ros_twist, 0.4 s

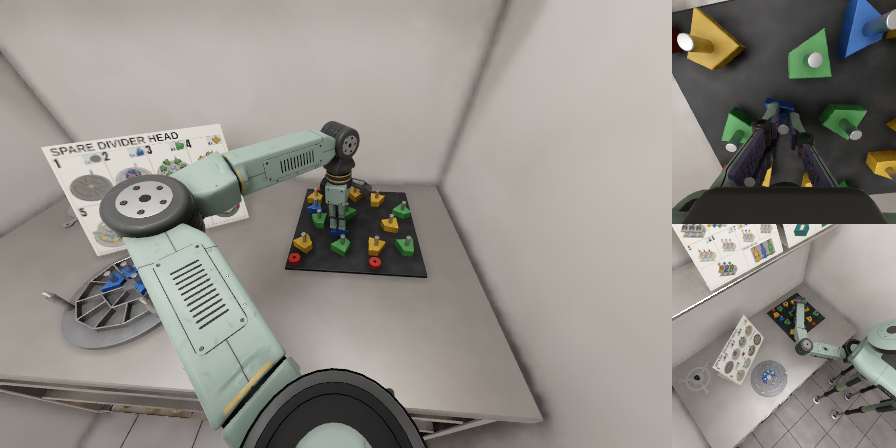R 731 -22 58, 0 0 -100, 97 -26 0, 11. Base. Camera 239 -2 508, 73 -2 -68, -2 -100 0

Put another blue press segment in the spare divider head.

twist: {linear: {x: -0.001, y: 0.006, z: 0.034}, angular: {x: 0.00, y: 0.00, z: 0.00}}
gripper: {position: 0.006}
cmd_vel: {linear: {x: 0.000, y: 0.000}, angular: {z: 0.000}}
